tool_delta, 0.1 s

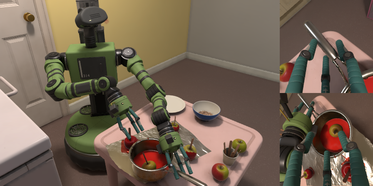R -27 542 639, 51 67 -54, -81 17 -55, 56. L 143 623 503, 30 48 -82, -92 -8 -38, 44. Camera 1169, -1 50 87, 100 2 0

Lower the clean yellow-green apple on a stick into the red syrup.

R515496461500499501503 L506500494500500500502
